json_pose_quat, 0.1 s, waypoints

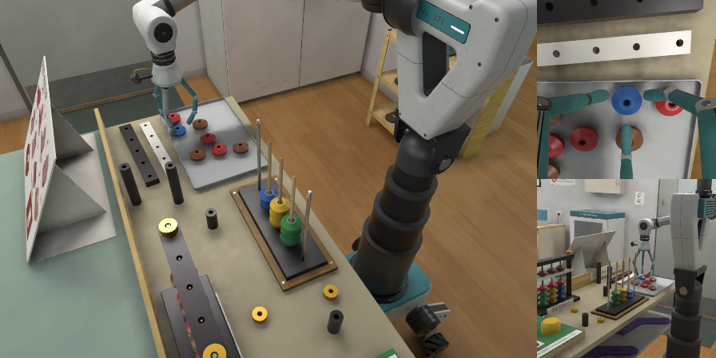R 453 -496 43, 0 0 -100, -51 -86 0, 53, tips 0 -33 200, 28 16 200, -29 17 200. Base. Camera 607 465 765, -30 -63 -71, -91 42 0
{"arm": {"position": [0.453, -0.496, 0.043], "rotation": [0.002, -0.965, 0.263, 0.001], "gripper": 0.053, "thumb": [0.000, -0.033, 0.200], "index": [0.028, 0.016, 0.200], "middle": [-0.029, 0.017, 0.200]}, "base": [0.000, 0.000, 0.000]}

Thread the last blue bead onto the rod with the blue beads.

{"arm": {"position": [0.453, -0.496, 0.022], "gripper": 0.043, "thumb": [0.000, -0.027, 0.200], "index": [0.023, 0.013, 0.200], "middle": [-0.025, 0.014, 0.200]}}
